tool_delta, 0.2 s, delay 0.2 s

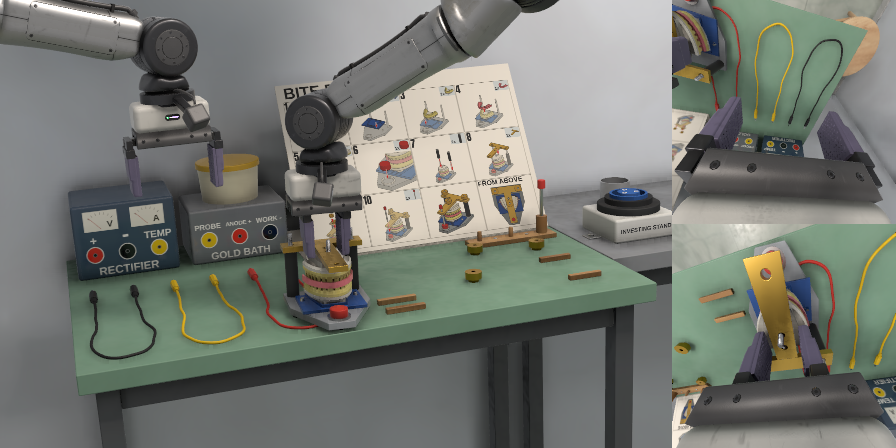R -39 394 1348, -2 100 -1, -98 -2 -20, 35. L -226 284 1312, 0 100 0, -95 0 -30, 94. Base. Camera 1337, -2 26 96, 100 6 0

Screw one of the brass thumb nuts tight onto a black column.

R496475445500500499502 L500500500 B500500500
